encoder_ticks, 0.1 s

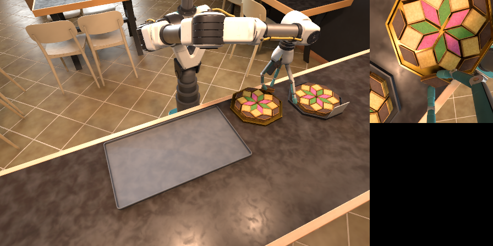R joints 124 -8 -105 79 -62 81 78, 429 221 51, 0 -5 -100, -100 -5 0, 105, tips 0 -138 177, 17 9 202, -17 9 201. Torso joints 240. Base. Camera 950 -452 721, -59 26 -77, 44 90 -4
3456,1955,854,2950,1344,2969,2941,105,0,-138,177,17,9,202,-17,9,201,240,0,0,2048

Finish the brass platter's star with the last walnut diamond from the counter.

3454,1956,852,2950,1343,2967,2945,101,0,-137,178,14,8,202,-14,9,201,240,0,0,2048
